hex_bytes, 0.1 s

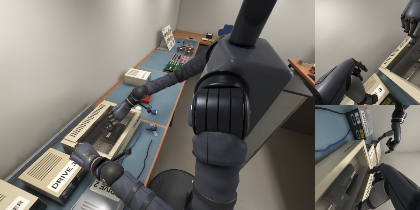R -186 609 575, -61 77 20, -32 0 -95, 66, tips 15 -8 124, 16 102 125, 6 44 74, -10 40 67, -21 39 59. L -255 581 339, -51 82 26, 64 57 -52, 48, tips 15 -4 124, 15 -90 126, 6 -43 74, -10 -40 66, -22 -39 59. Base. Camera 764, 6 63 77, 100 -10 0

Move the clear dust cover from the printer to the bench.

8437FF85380080080063280180C80080080080080080080080080080080080080080080080080080080080E800800800800800800800800800800800800800800800800800800
